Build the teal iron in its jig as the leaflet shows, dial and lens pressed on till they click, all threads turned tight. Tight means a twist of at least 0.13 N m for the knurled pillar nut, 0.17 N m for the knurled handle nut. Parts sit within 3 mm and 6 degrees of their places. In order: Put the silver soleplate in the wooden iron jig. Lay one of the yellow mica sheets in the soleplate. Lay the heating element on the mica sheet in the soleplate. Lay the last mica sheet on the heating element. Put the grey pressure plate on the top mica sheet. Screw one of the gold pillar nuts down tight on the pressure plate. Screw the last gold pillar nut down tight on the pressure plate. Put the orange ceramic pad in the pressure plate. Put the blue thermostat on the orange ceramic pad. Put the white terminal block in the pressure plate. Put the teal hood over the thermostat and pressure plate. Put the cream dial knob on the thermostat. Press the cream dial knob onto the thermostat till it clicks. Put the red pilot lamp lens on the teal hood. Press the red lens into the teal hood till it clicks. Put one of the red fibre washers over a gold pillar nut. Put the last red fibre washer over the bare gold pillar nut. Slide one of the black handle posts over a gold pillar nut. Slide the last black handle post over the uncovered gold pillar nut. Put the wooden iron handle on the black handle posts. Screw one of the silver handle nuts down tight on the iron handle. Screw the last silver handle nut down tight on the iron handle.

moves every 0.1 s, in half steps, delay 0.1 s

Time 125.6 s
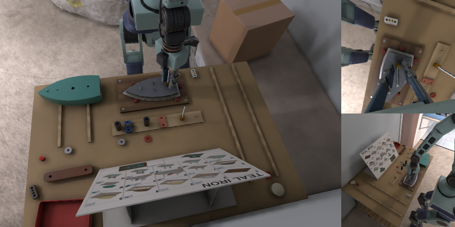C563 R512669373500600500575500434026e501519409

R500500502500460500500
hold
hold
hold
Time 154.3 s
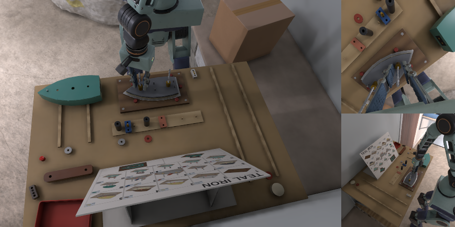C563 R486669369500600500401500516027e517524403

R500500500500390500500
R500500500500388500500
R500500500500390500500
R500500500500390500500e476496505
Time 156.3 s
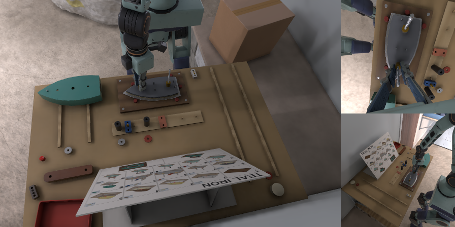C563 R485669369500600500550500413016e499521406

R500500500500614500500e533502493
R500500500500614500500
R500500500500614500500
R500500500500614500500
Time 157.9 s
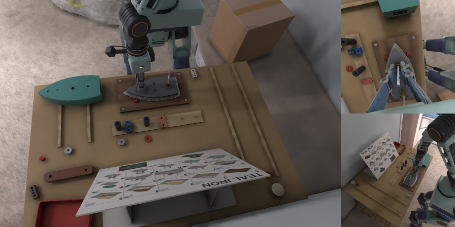C563 R486669369500600500482500598016e531530400

R500500500500614500500
R500500500500606502500
R500500500500566500500
R500502500500524500500
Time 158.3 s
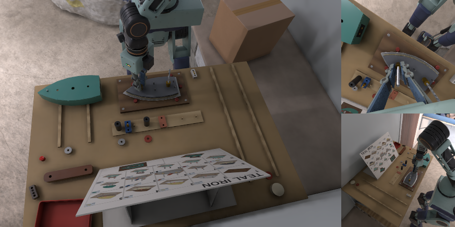C563 R486669368500600500561500579017e541537397

hold
hold
R500502500500540500500e519518494
R500502500500572500500
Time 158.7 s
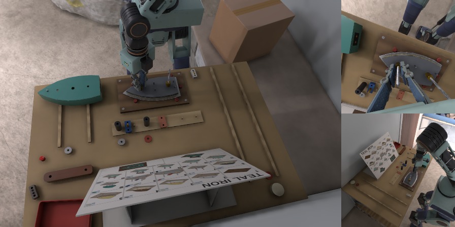C563 R486669368500600500569500572016e542537397

R500502500500552500500
hold
R500502502500504500500
hold
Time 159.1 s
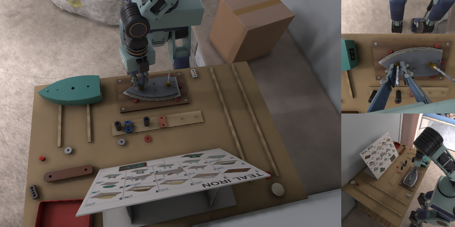C563 R486669368500600500590500545016e546541396

hold
R500502502500538500500
R500502502500572500500e527526493
R500502502500552500500
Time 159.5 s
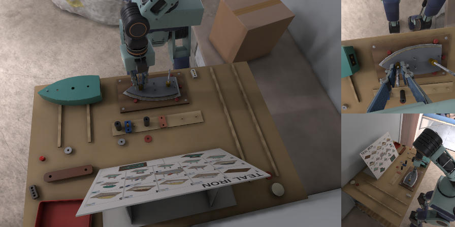C563 R486669368500600499596500527017e547542396

R500502500500520500500
hold
hold
R500502502502502500511
hold
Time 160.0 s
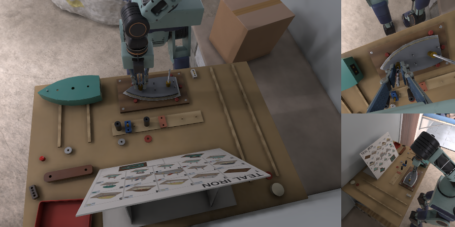C563 R486669368500600499599500511016e549544395

hold
R500500500
hold
hold
R500484500
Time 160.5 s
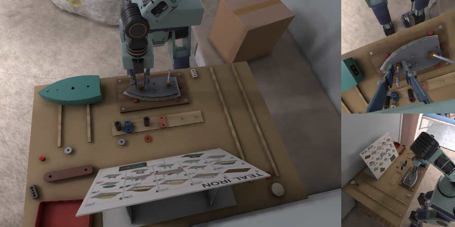C563 R486669368500600500599500510027e550545395

R500456500
R500434500
R500426500
R502424498500500500533e516480550
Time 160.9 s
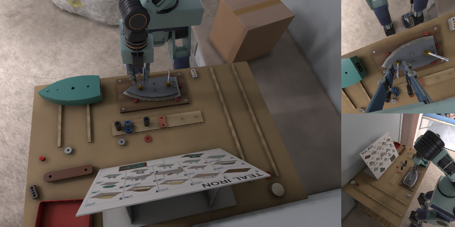C563 R486660369500600500599500510027e550540401

R502424500e517486545
R510434488500478500500
R523452463500442500500
R538482443502416500500
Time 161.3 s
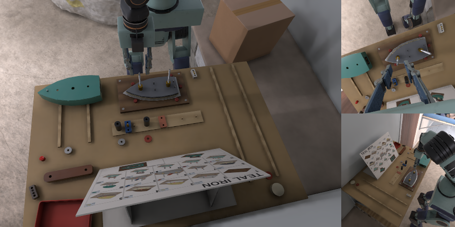C563 R487644367500600499599500517046e552535412

R544516434502408502500
R545540432500410500500
R544550436500412498500
R543556438498410498500e483514456
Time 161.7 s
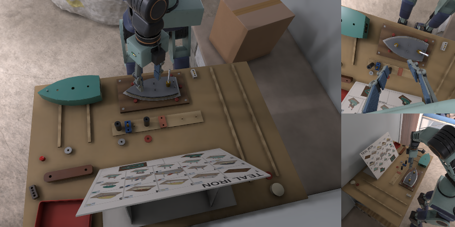C563 R496646354500600501568500573060e547532410

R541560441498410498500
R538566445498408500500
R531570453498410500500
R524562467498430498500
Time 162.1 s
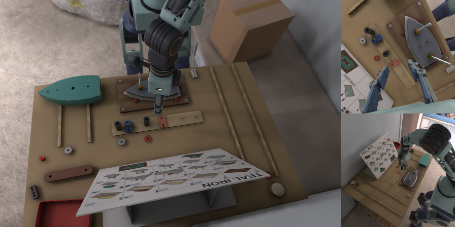C563 R505659341499600501505499600060e544537400

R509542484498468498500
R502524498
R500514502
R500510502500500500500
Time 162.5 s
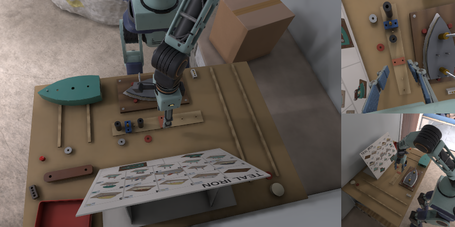C563 R508669337500600500473500596060e542541393

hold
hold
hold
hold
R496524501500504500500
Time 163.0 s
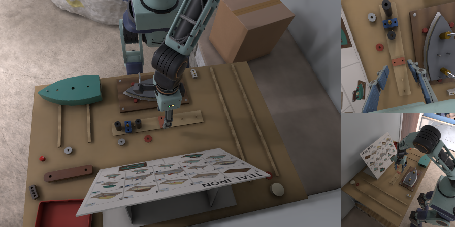C563 R508670337500600500473500596060e542541393

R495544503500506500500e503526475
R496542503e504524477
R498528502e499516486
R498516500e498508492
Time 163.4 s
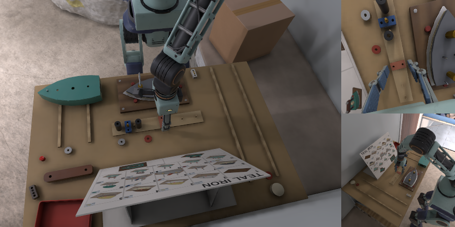C563 R507678337500600500476500597061e543545389

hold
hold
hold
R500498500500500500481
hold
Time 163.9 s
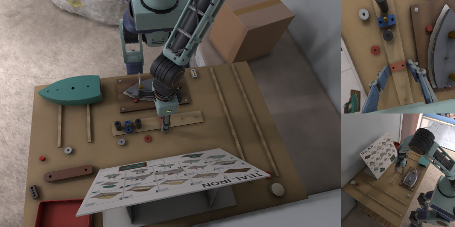C563 R507679337500600500476500597060e543546388

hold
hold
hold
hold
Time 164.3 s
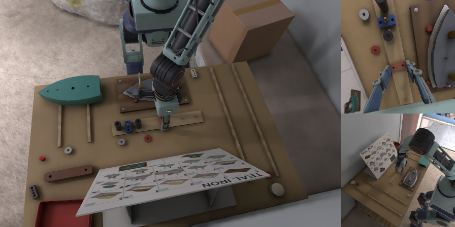C563 R507679337500600500476500597047e543546388

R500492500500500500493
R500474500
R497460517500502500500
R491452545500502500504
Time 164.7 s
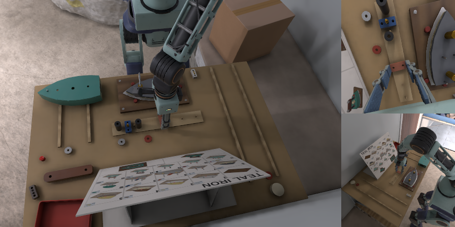C563 R507675337500600500476500597047e542545389

R484452564500502500500
R481460577502504500500
R482472581502504500500e484456554
R482480583502504500500e482460553
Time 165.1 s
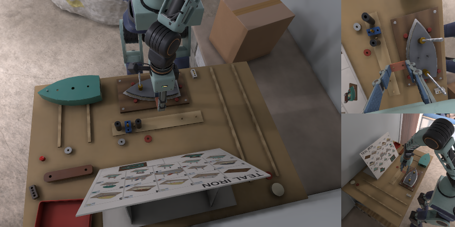C563 R503666352500600499478501598047e539533401

R482490581e478466543
R481504577502502500500e478474531
R486514554e484488511
R495514524502502502500e495498497
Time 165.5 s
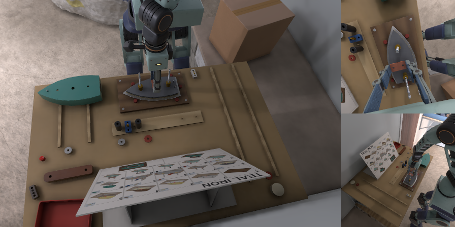C563 R499665370501600499480501598047e533525411

R499510504e502504491
Re503504495
hold
hold
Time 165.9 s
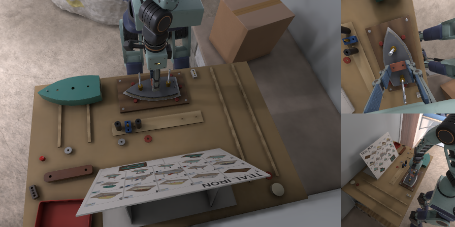C563 R499666371500600500481500598047e533525410

hold
R500506500
R500512500
R500516500
R500516500
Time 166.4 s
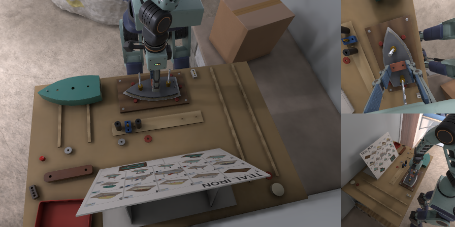C563 R499668371500600500481500598047e533526409

R498518502
R500520502
R500512500
hold
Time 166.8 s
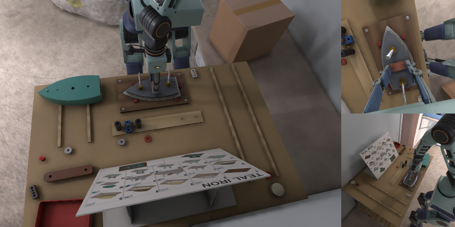C563 R499672371500600500481500598047e532528405

hold
R500500500500498500511
hold
R500500500500500500500
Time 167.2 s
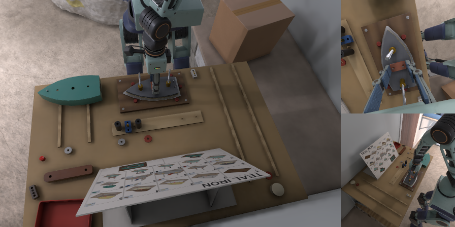C563 R499672371500600500481500598049e532528404

hold
R500490500
R500472500
R480458500
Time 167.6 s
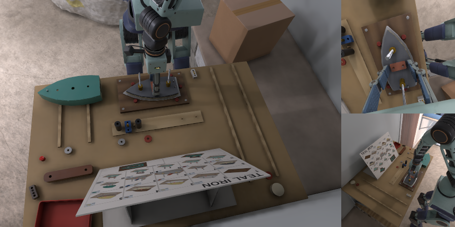C563 R499671371500600500480500598059e532528405

R445452501500502500500
R418460486500502500497e472492493
R409482465e474514454
R422500438500502502500e480532431
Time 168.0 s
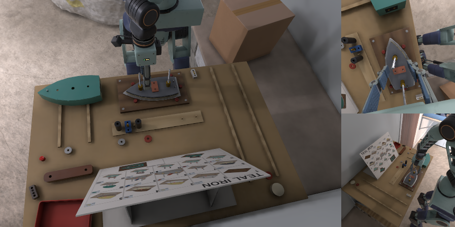C563 R488662370501600500481500598058e528524409

R442510416e491546422
R466516401e499554423
R485518393498502500500e502556430
R499518392
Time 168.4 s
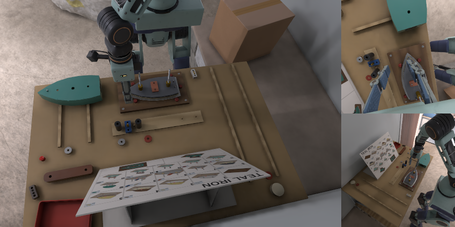C563 R475663353500600501482499598055e525533393

R507516394498502500500
R511516420
R507514464
R502508491
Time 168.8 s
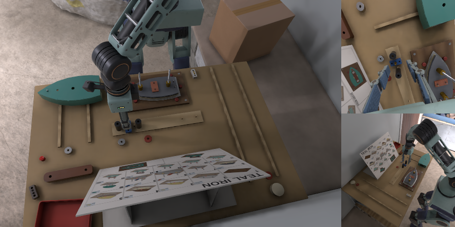C563 R476667332500600501483499599055e526545381

hold
hold
hold
R500526502
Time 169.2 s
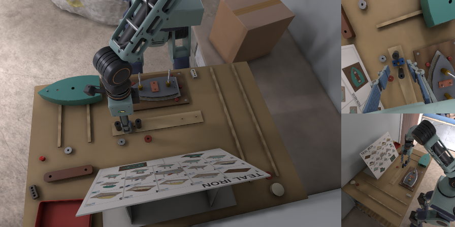C563 R476668331500600500484500599056e526545380

R500552502500498500500
R500552502
R500536500
R500518500
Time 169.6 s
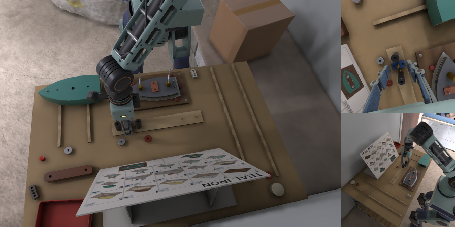C563 R476676331500600500483500598055e525549377

R500506500
hold
hold
hold
R500500500500500500481
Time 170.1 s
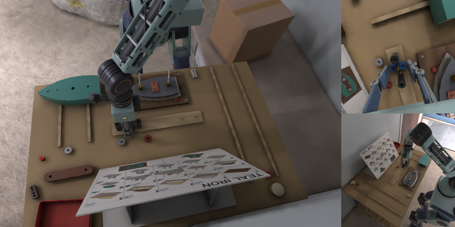C563 R476679331500600500483500598055e524550376

hold
hold
hold
hold
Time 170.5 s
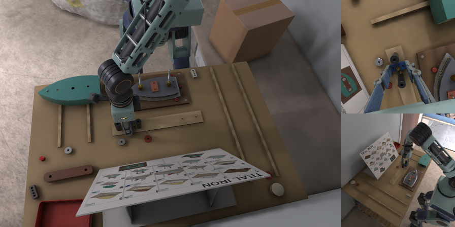C563 R476679331500600500483500598044e524550376

hold
R500498500
R500482500500500500490
R503462504e512482518
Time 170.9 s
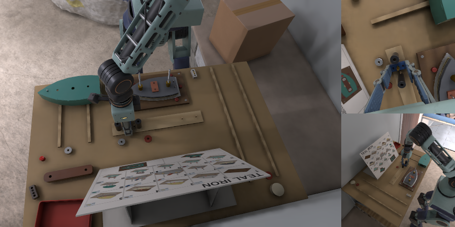C563 R476678331500600500483500598043e524550376

R512438518500498500500e520462537
R521418534e522442559
R528412547e521436573
R531416555e520436582
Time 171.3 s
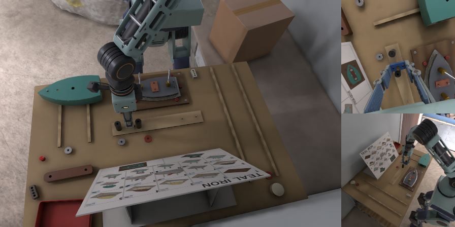C563 R479666335500600499482501598043e528542384

R535420560e516438589
R537426564e511442596
R540434569e504446603
R546446576e495450609
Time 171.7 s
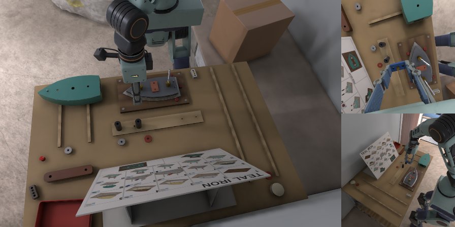C563 R486648348500600499482501598043e531527405

R549478582e491460596
R547512580502500498500e490474571
R535552562e500494520
R522582538502500500500e512514467
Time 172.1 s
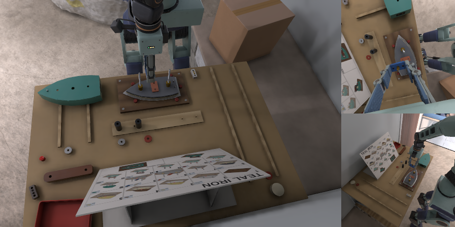C563 R496643365501600499482501598043e529518426

R512598520e517528431
R506592509
R501560506
R498524502
